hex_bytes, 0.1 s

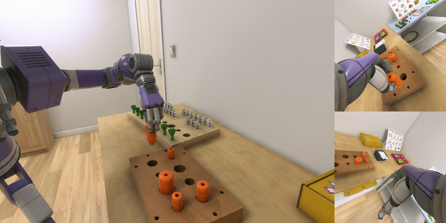R -314 109 296, 0 100 0, 84 0 -55, 96, tips 15 -12 123, 21 106 124, 4 106 125, -13 107 122. L -67 234 545, -1 100 1, -40 -1 92, 26, tips 15 -27 124, 24 -68 125, 6 -67 125, -10 -43 56. Base. Camera 391, -2 32 95, 100 5 0

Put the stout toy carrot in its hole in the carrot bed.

80080080080080080000080080080080080080080080080080080080083977E8047FA7F9863E32800800800800800800800800800800800800800800800
